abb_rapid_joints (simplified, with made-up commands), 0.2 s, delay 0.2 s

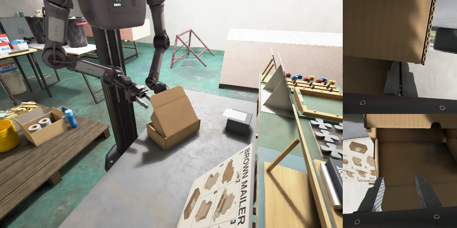R joints -14 23 -71 90 65 -1 18, 341 -57 160, 95 8 -29, -10 99 -5, 47. L joints -5 15 -62 64 60 7 40, 428 110 96, 98 -2 -20, 1 100 -5, 2. Torso joints 939. Base. Camera 951 -504 605, -59 58 -56, 70 71 0
T_ROB_R: MoveAbsJ [-13.6,22.8,-71.1,90.3,65.3,-1.4,18.2], v10, fine, tool0;
T_ROB_R: g_MoveTo 47.4;
T_ROB_L: MoveAbsJ [-4.8,14.7,-62.3,63.7,59.8,7.3,40.2], v10, fine, tool0;
T_ROB_L: g_MoveTo 1.6;
Set_torso [938.7];
Set_base [0.0,0.0,0.0];

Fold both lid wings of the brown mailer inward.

T_ROB_R: MoveAbsJ [-8.5,34.6,-76.0,120.3,53.1,-27.9,-11.1], v600, fine, tool0;
T_ROB_L: MoveAbsJ [-4.7,14.3,-62.3,63.0,60.0,7.7,40.2], v20, fine, tool0;
T_ROB_L: g_MoveTo 0.0;
Set_base [0.1,0.1,0.0];
